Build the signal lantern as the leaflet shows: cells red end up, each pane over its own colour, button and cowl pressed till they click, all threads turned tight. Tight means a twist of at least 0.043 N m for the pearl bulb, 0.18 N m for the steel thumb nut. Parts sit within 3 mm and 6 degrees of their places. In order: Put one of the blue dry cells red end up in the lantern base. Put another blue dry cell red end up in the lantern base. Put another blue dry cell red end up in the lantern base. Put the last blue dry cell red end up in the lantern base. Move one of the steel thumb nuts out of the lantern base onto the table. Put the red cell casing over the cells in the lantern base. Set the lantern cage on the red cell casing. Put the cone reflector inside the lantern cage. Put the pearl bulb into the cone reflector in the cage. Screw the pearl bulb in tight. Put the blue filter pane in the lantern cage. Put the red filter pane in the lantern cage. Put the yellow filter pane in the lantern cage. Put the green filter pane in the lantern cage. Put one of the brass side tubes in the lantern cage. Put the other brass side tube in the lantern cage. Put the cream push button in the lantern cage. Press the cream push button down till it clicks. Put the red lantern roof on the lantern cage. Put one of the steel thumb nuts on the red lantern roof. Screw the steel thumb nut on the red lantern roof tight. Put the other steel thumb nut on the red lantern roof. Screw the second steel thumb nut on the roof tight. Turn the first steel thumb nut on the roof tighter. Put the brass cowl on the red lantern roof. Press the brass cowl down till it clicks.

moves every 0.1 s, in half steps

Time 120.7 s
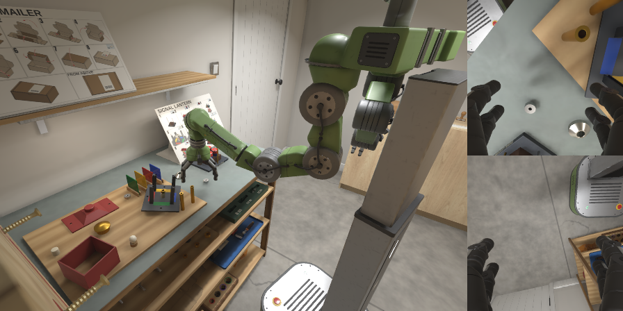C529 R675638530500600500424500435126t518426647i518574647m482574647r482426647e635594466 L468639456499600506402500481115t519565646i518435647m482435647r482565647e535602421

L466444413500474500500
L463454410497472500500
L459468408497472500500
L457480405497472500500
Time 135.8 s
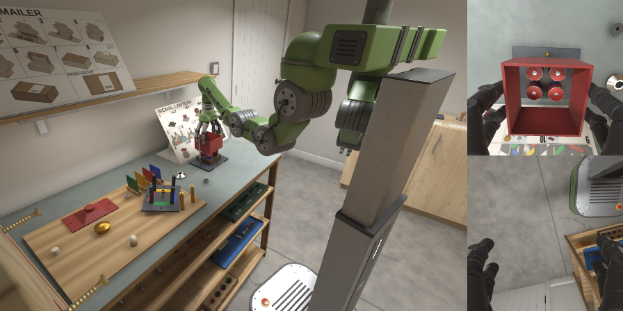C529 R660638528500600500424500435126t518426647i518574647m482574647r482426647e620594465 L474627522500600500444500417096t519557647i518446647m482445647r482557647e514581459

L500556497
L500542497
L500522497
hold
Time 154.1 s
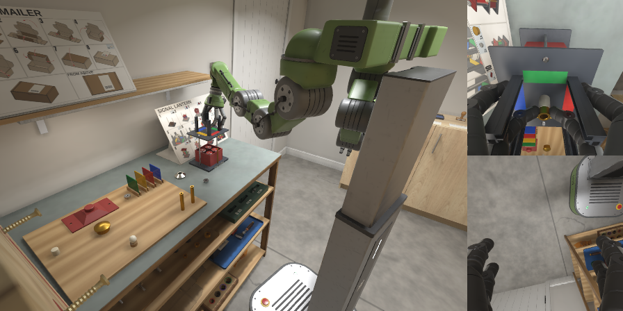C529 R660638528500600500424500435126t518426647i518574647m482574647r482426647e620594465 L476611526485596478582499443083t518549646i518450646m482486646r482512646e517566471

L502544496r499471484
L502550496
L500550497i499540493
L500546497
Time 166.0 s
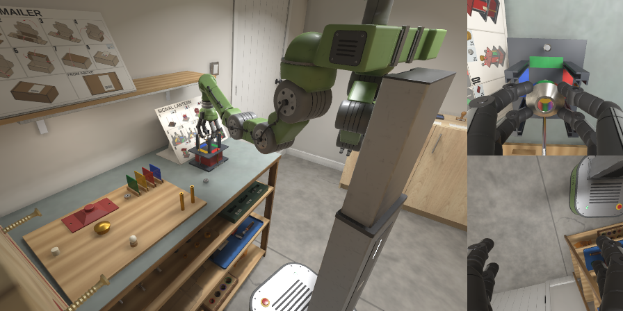C529 R660638528500600500424500435126t518426647i518574647m482574647r482426647e620595465 L473624522500600500582500443029t519522646i518477646m482477646r482524646e513584460

L500526497i501514496m501515495r501486496
hold
hold
L500498497
hold
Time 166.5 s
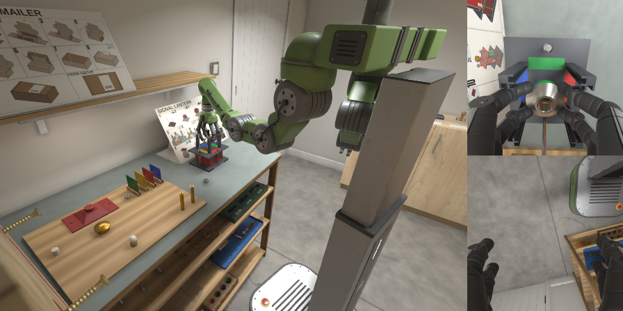C529 R660638528500600500424500435126t518426647i518574647m482574647r482426647e620595465 L473627522500600500582500443029t519522646i518477646m482477646r482524646e513586460

hold
L500502497i501514495m501515495r501486496
L502506496i501514495m501515495r501486496
L502510496i501514496m501515495r501486496
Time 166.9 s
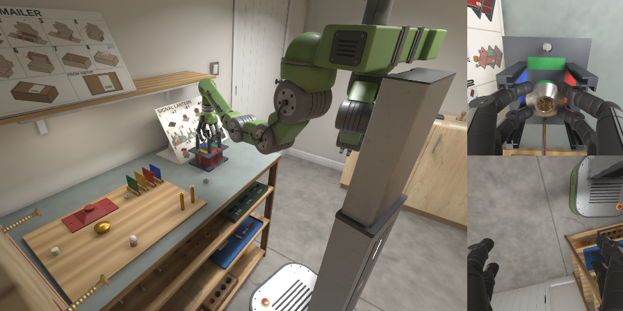C529 R660638528500600500424500435126t518426647i518574647m482574647r482426647e620595465 L473628522500600500582500443029t519522646i518477646m482477646r482524646e513586460

L502512496i501514496m501515495r501486496
L502510499i501514496m501515495r501486496
L502510499i501514496m501515495r501486496
L500508497i501514496m501515495r501486496
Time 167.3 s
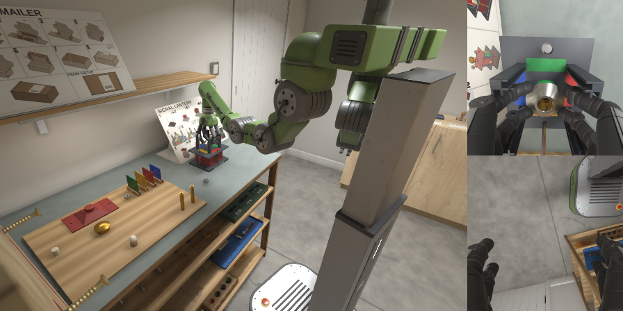C529 R660638528500600500424500435126t518426647i518574647m482574647r482426647e620595465 L473630522500600500582500443029t519522646i518477646m482477646r482524646e513588459

L500510497i501514495m501515495r501486496
L500510497i501514495m501515495r501486496
L500510497i501514495m501515495r501486496
L500510497i501514496m501515495r501486496
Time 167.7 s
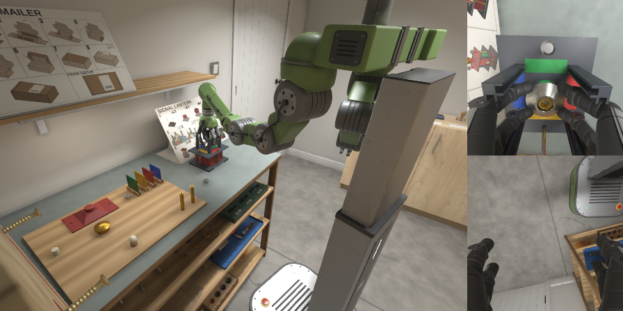C529 R660638528500600500424500435126t518426647i518574647m482574647r482426647e620595465 L473632522500600500582500443029t519522646i518477646m482477646r482524646e513589459

L500510497i501514496m501515495r501486496
L500510497i501514496m501515495r501486496
L500510497i501514496m501515495r502486496
L500510497i502514496m502515495r502486496
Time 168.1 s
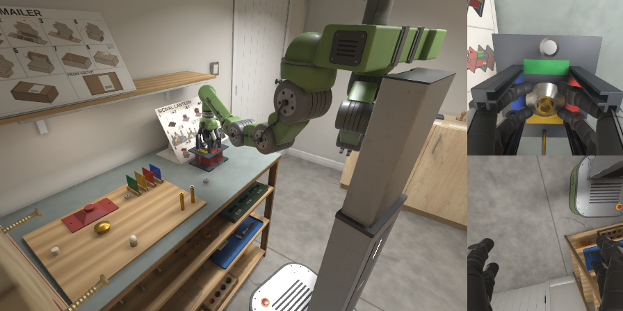C529 R660638528500600500424500435126t518426647i518574647m482574647r482426647e620595465 L473635522500600500582500443029t519522646i518477646m482477646r482524646e514590459

L500508497i502514496m502515495r502486496
L500504497i502514495m502515495r502486496
Li502514495m502515495r502486496
Li502514496m502515495r502486496
Li502514496m502515495r502486496
Lt499492497i501510497m501512497r501489497
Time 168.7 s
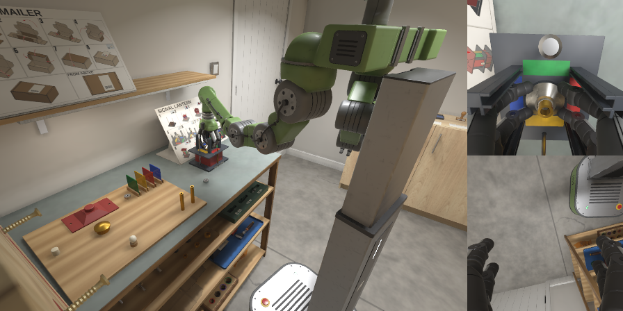C529 R660638528500600500424500435126t518426647i518574647m482574647r482426647e620595465 L473636522500600500582500443029t519522646i518477646m482477646r482524646e514591459

Lt500497499i500504499m500504499r500496499
Lt500501500i500499500m500499500r500501500
Lt500501500i500499500m500499500r500501500
Lt500502500i500498500m500498500r500502500
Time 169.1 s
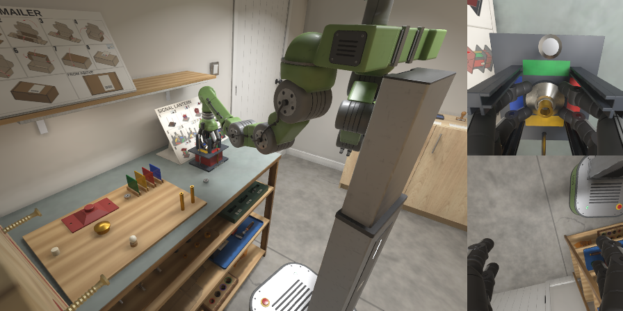C529 R660638528500600500424500435126t518426647i518574647m482574647r482426647e620595465 L473636522500600500582500443033t519524646i518475646m482475646r482526646e514591459

Lt500502500i500498500m500498500r500502500
Lt500506500i500495500m500495500r500506500
Lt500507500i500494500m500494500r500506500
Lt500505500r500504500
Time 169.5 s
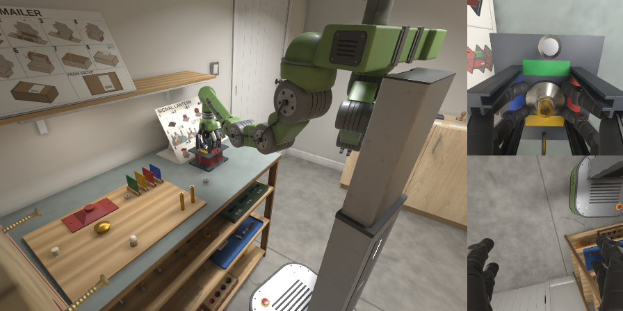C529 R660638528500600500424500435126t518426647i518574647m482574647r482426647e620595465 L473636522500600500582500443042t519529646i518471646m482471646r482531646e514591459

Lm500498500r500501500
L502496499
L502474499
L500446497
